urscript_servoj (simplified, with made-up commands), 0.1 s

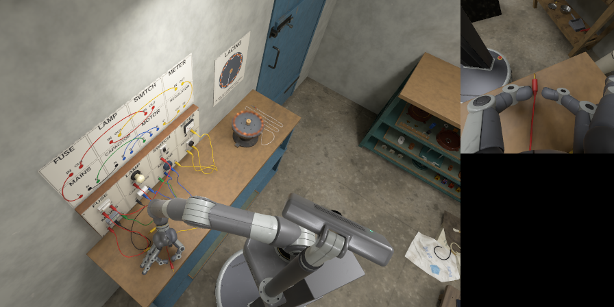R joints -61 71 -17 82 -98 -87 123, 255 480 854, -71 9 -70, -1 99 13, 16, tips 0 -21 158, 30 124 157, 0 18 160, -30 125 157. Torso joints 887. Base. Camera -119 443 2381, 47 -26 -85, -38 -92 7
servoj([-1.0643, 1.2348, -0.2898, 1.4352, -1.7100, -1.5129, 2.1471])
rq_move(229)
set_thumb([0.000, -0.021, 0.158])
set_index([0.030, 0.124, 0.157])
set_middle([0.000, 0.018, 0.160])
set_ring([-0.030, 0.125, 0.157])
set_torso([0.887])
set_base([0.000, 0.000, 0.0000])

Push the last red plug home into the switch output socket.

servoj([-1.0738, 1.2605, -0.2851, 1.4242, -1.7117, -1.4998, 2.1298])
